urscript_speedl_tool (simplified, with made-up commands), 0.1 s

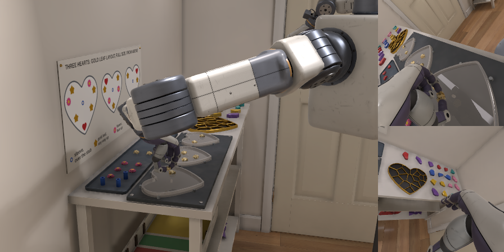R 417 161 1535, 0 100 0, -70 0 71, 96, tips 15 -12 123, 21 106 124, 4 106 125, -13 107 122, -28 104 102. L -61 424 1013, 0 100 0, -58 0 -82, 6, tips 17 -31 106, 18 -61 107, 7 -43 71, -10 -40 63, -21 -39 57. Base. Camera 456, 0 27 96, 100 0 0

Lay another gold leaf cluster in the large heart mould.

right: speedl(in_tool([0.000, 0.000, 0.000, 0.00, 0.00, 0.00]), a=5)
right: rq_move(0)
right: set_thumb([0.000, 0.000, 0.000])
right: set_index([0.000, 0.000, 0.000])
right: set_middle([0.000, 0.000, 0.000])
right: set_ring([0.000, 0.000, 0.000])
right: set_little([0.000, 0.000, 0.000])
left: speedl(in_tool([0.135, 0.037, 0.022, -0.05, 0.05, 0.71]), a=5)
left: rq_move(242)
left: set_thumb([0.000, 0.000, 0.000])
left: set_index([0.000, 0.000, 0.000])
left: set_middle([0.000, 0.000, 0.000])
left: set_ring([0.000, 0.000, 0.000])
left: set_little([0.000, 0.000, 0.000])
set_base([0.000, 0.000, 0.00])
